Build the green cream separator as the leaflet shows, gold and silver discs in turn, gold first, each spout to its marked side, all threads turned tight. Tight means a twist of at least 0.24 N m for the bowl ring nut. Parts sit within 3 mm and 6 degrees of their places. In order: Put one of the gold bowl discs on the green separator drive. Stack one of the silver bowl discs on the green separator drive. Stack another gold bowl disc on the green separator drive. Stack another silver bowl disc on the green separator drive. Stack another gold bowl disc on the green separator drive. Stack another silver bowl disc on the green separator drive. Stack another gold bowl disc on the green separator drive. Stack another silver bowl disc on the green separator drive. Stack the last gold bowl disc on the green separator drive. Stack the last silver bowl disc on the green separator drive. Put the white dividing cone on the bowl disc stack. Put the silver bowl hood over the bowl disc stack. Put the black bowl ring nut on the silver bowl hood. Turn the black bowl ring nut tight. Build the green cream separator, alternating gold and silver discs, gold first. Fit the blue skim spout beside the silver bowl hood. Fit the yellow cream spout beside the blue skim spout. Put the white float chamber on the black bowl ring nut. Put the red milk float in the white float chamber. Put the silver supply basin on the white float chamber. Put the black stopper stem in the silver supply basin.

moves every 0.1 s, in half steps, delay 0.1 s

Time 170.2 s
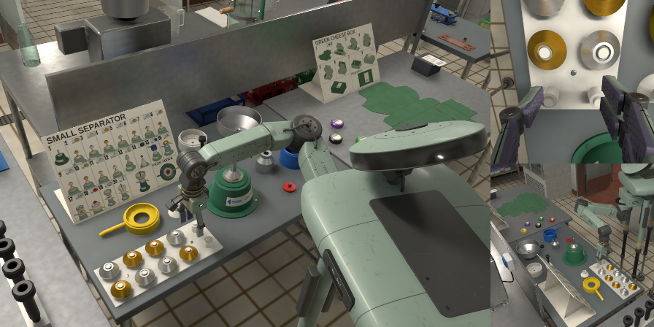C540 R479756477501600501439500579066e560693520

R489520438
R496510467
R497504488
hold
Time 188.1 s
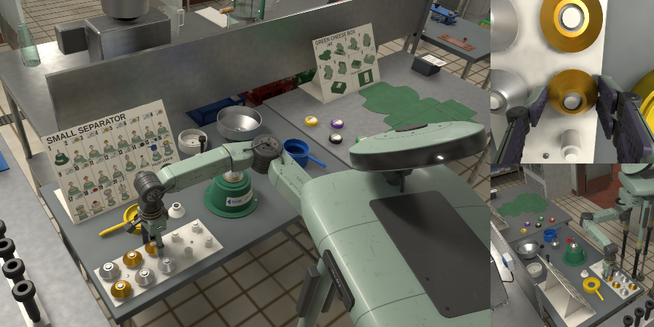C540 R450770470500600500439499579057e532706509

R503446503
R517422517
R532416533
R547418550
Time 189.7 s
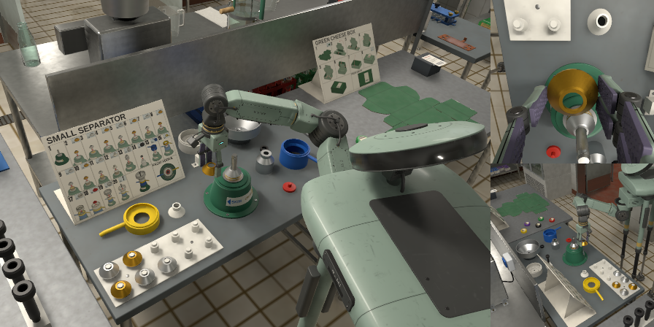C540 R493724516499600500439500579056e578689522

R574488579
R562496566
R548500552
R525500525
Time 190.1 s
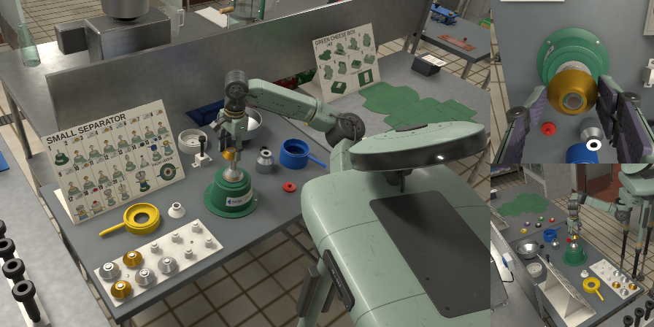C540 R507721531499600500439500579056e592690522

hold
hold
hold
R500500500
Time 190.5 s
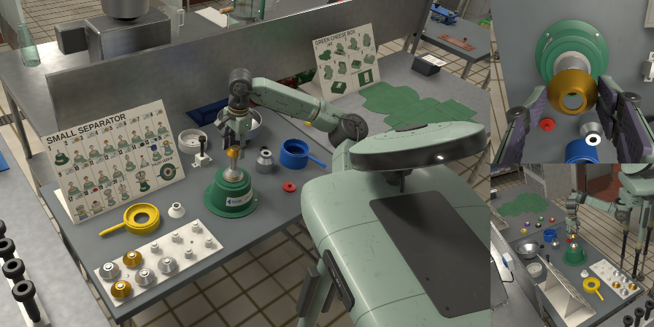C540 R509721533500600500439500579056e594691522

R500502500
R500516500
R500532500
R502542499
R500546500
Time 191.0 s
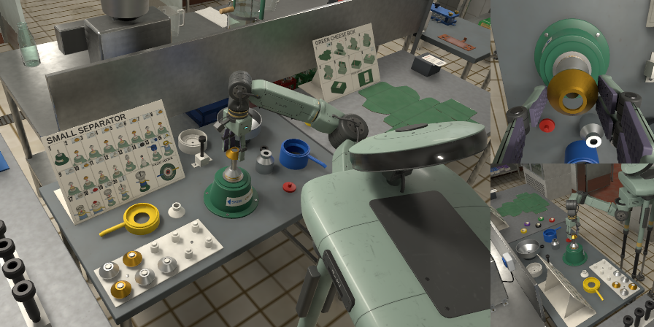C540 R509724533500600500439500579056e595692523

R500554500e513506501
R500562500e514500499
R502556499e511504500
R500546500
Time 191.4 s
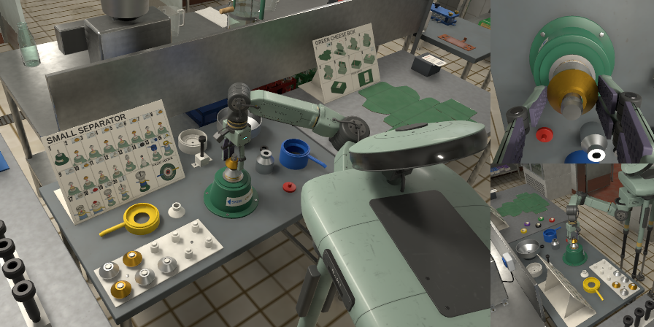C540 R509735533500600500439500579057e597694523

R498526501
R500512500500500500509
hold
hold
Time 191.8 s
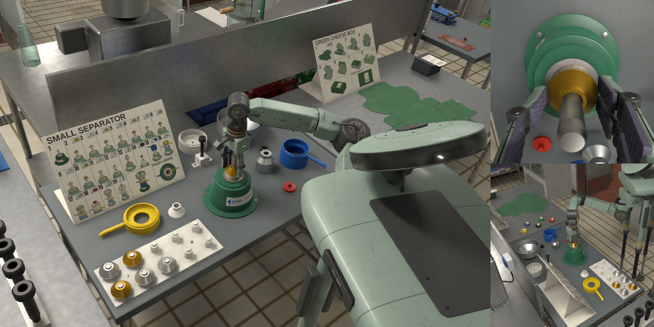C540 R509742533500600500439500579058e598696524

hold
hold
hold
R497472497
R494446490
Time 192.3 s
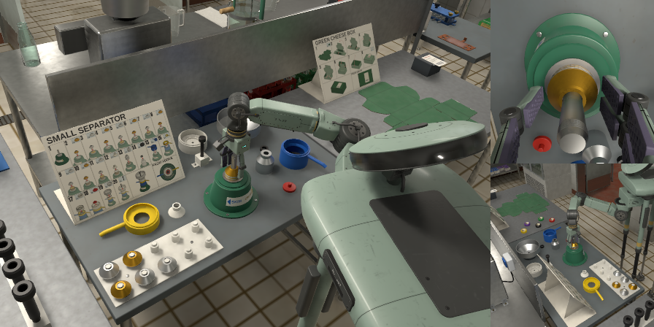C540 R509742533500600500439500579066e598696524

R484436474
R473448457
R459474434
R448500417
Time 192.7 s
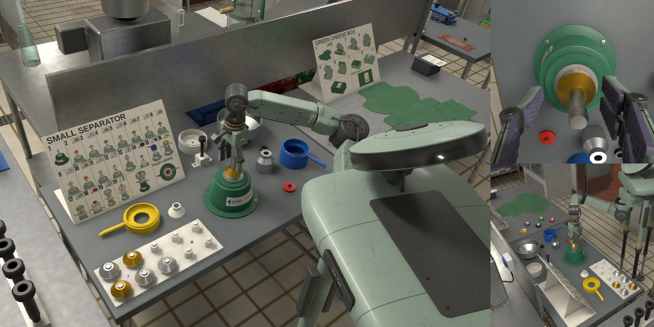C540 R506731528500600500439500579066e594690522

R442526407
R442540407
R442550407
R444554410
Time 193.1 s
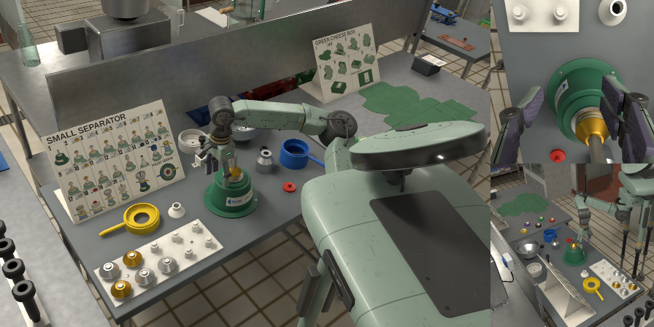C540 R496734510500600500439500579066e584689522

R446554412
R446552412
R443548409
R442546407
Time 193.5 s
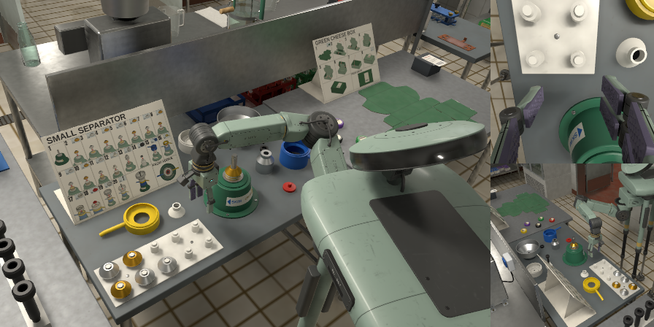C540 R485745492501600501439500579066e569690521

R442544407
R441542405
R441536405
R442530407
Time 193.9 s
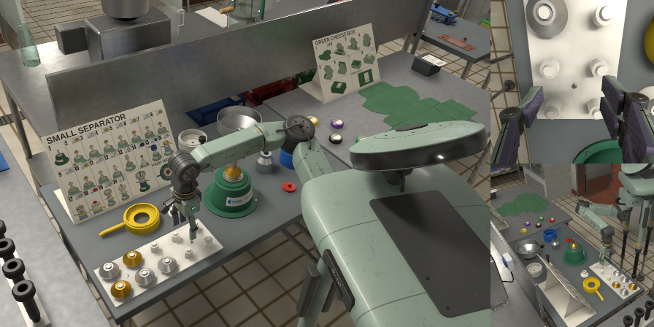C540 R473754472501600500439500579066e551692517

R451524423
R462516442
R481508469
hold
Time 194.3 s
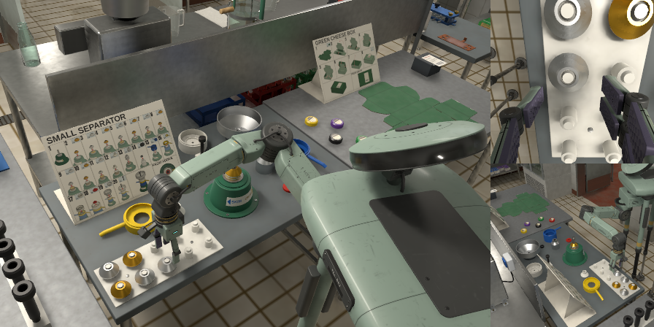C540 R463760456501600500439500579066e536694509

hold
hold
R501520502
R501540502
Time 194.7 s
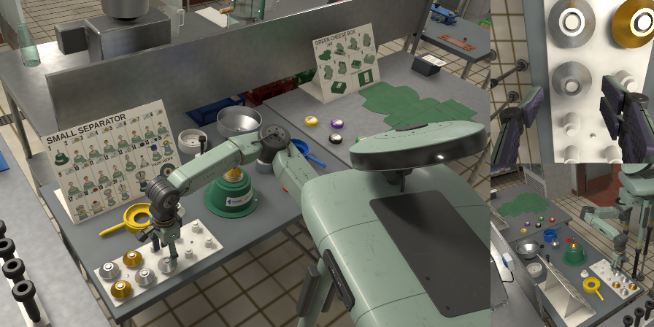C540 R462760455500600500439500579066e535694508

R500550500
R500542500
R500526500
R500512500
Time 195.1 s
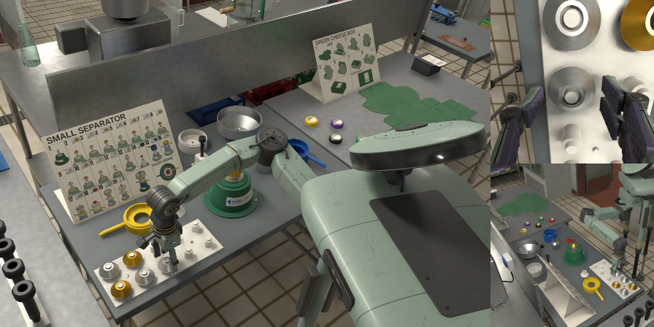C540 R462768455500600500439500579066e534698509

hold
hold
R500500500500500500488
hold
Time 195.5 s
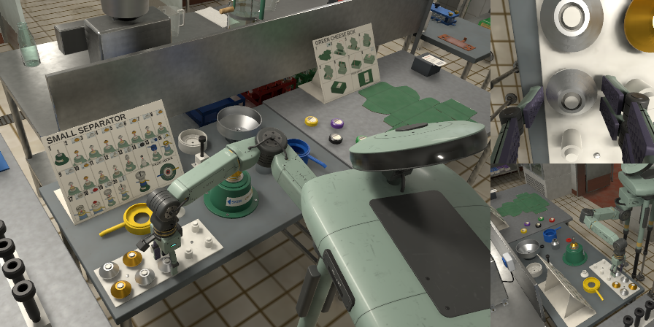C540 R462770455500600500439500579066e534699509

hold
hold
hold
hold
R501474502
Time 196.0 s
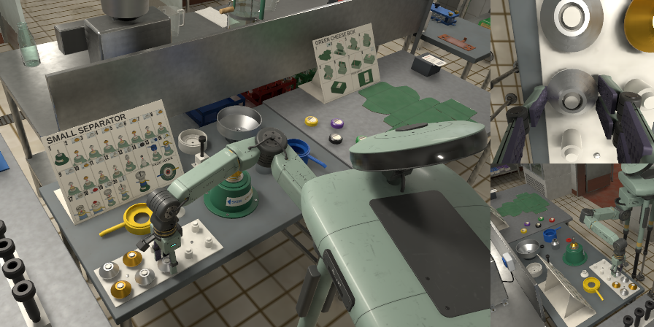C540 R462770455500600500439500579057e534699509

R501450504
R509428518
R519424533
R531422552
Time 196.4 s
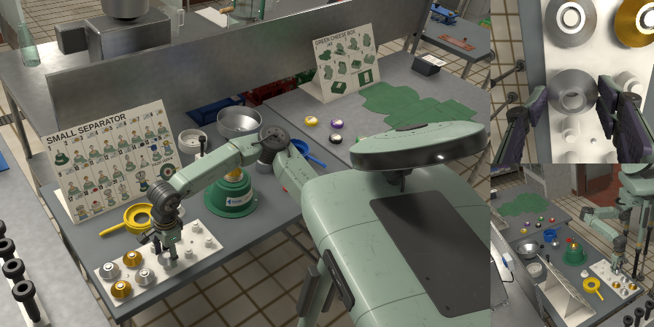C540 R463761456500600500439500579057e536695509

R540428564
R546434574
R547440576
R550444579
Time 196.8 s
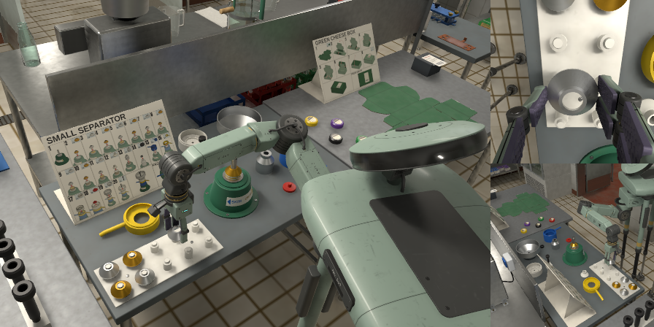C540 R470746468499600500439500579057e549689514

R550446579
R551450581
R551450585
R550456584
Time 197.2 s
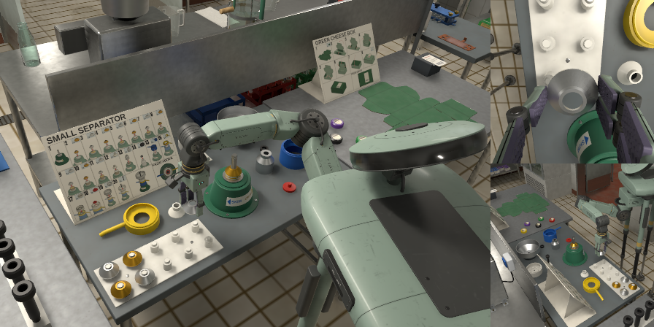C540 R481735485499600500439500579057e564686518

R550460584
R553464587
R556468588
R555474590
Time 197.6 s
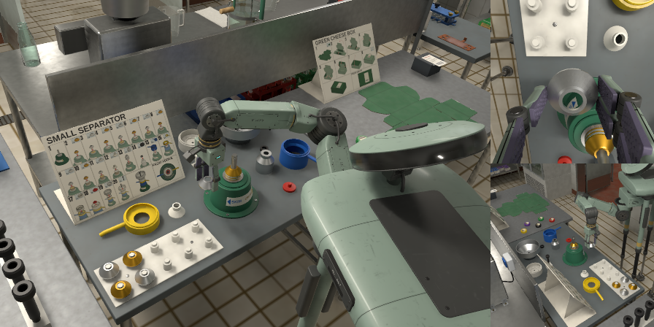C540 R491726503500600500439500579057e578685520

R555480590
R555486592
R553492587
R545496572
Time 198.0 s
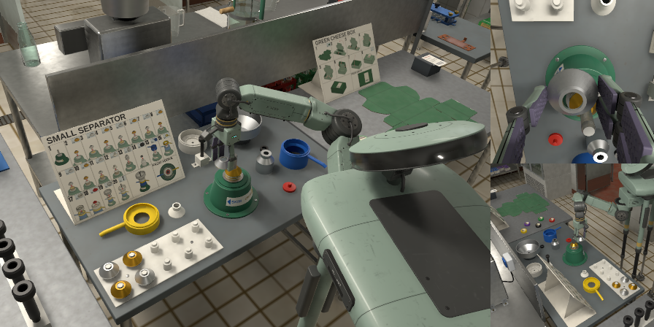C540 R502722521500600500439500579057e589686521

R534500553
R517500528
hold
hold
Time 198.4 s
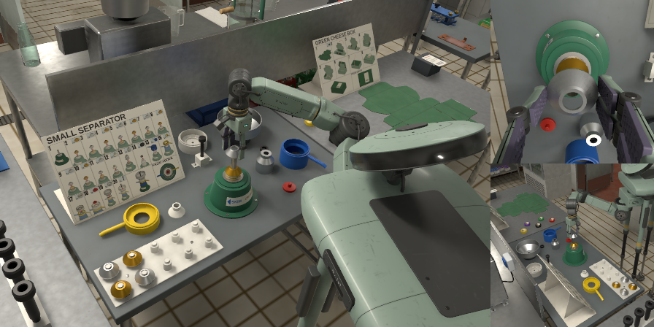C540 R509721533500600500439500579057e595688521

hold
hold
R500516500
R500532500
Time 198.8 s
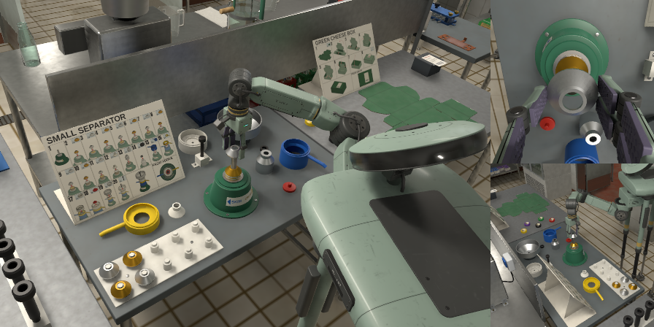C540 R509721533500600500439500579057e594688521

R502542499
R499544498
R500552500
R500558500
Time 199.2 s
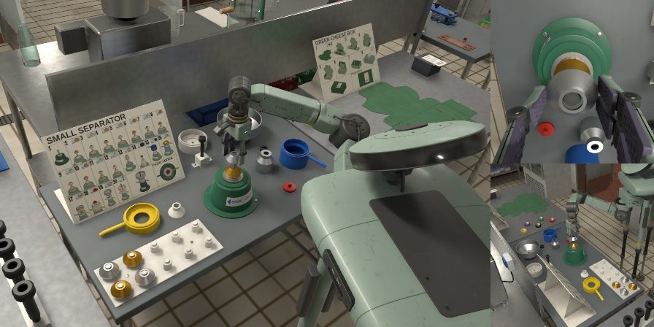C540 R509729533500600500439500579057e596691523

R500554500
R500542500
R500526500
R500512500500500500509
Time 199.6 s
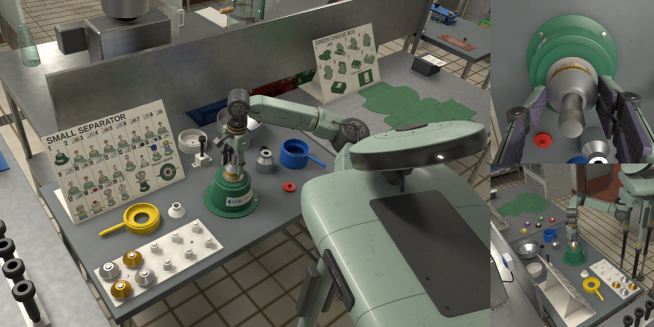C540 R509739533500600500439500579056e597696524

R500502500
hold
hold
hold
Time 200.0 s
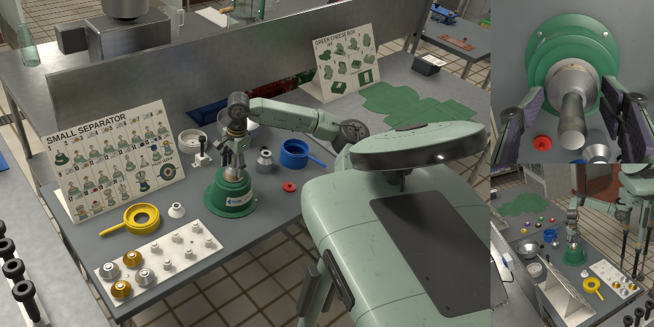C540 R509741533500600500439500579066e598697524

hold
R497472497
R490446491
R478434476
R462446463
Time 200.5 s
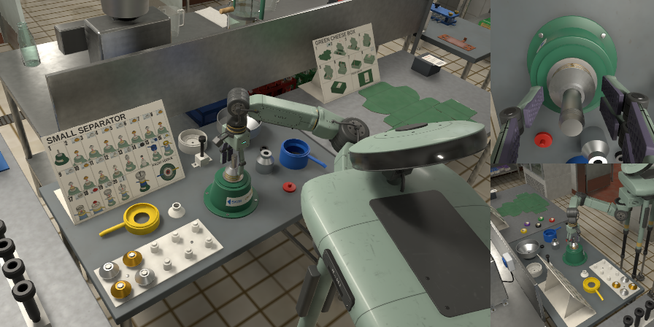C540 R509736532500600500439500579066e596695524

R441470443
R427498430
R419520420
R423536423
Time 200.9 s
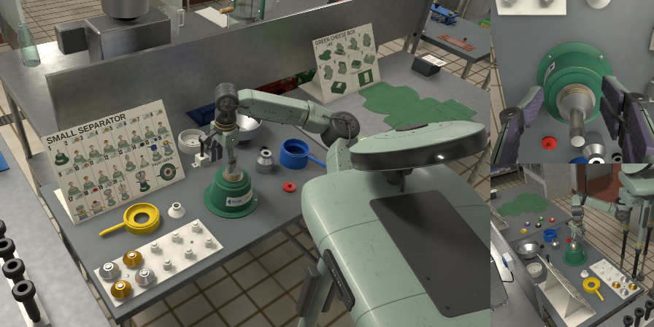C540 R498729521500600500439500579066e585689522

R423544423
R424548427
R424550427
R423550425
